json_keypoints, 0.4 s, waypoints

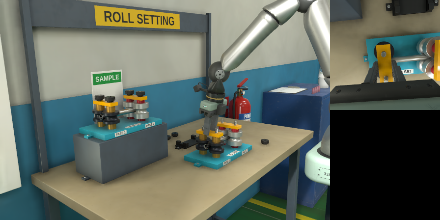R 237 -409 967, 0 -18 -98, -100 0 1, 32. Base. Camera 1135 193 1272, -72 -66 -20, -67 74 -3
{"arm": {"points": [237.3, -387.7, 1085.0, 262.6, -409.0, 966.7, 211.0, -409.1, 967.0]}, "base": [0.0, 0.0, 0.000]}

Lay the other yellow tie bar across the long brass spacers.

{"arm": {"points": [237.3, -387.6, 1085.0, 270.1, -409.0, 966.7, 203.5, -409.1, 967.0]}, "base": [-0.1, 0.0, 0.000]}
